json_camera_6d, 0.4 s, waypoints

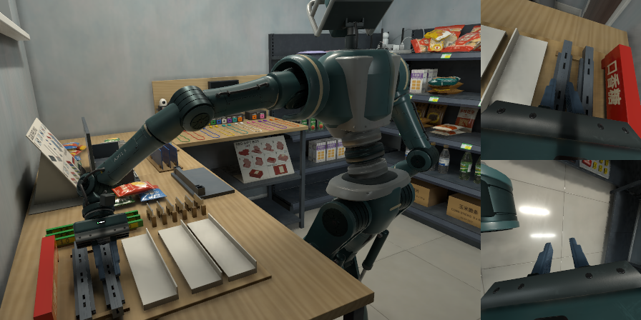R 418 278 1545, -39 78 49, -62 -61 49, 34. L -280 241 738, 33 85 -41, -90 14 -42, 19. Base. Camera 1274, -4 -96 -28
{"right": {"position": [0.418, 0.278, 1.545], "rotation": [-0.682, 0.113, -0.722, -0.620, -0.613, 0.490], "gripper": 0.034}, "left": {"position": [-0.280, 0.241, 0.738], "rotation": [0.298, -0.509, -0.808, -0.895, 0.145, -0.421], "gripper": 0.019}, "base": [0.000, 0.000, 0.000]}

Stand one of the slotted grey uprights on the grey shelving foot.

{"right": {"position": [0.418, 0.278, 1.546], "rotation": [-0.682, 0.112, -0.722, -0.620, -0.613, 0.490], "gripper": 0.034}, "left": {"position": [-0.278, 0.169, 0.765], "rotation": [0.422, -0.470, -0.775, -0.823, 0.161, -0.545], "gripper": 0.000}, "base": [0.000, 0.000, -0.001]}
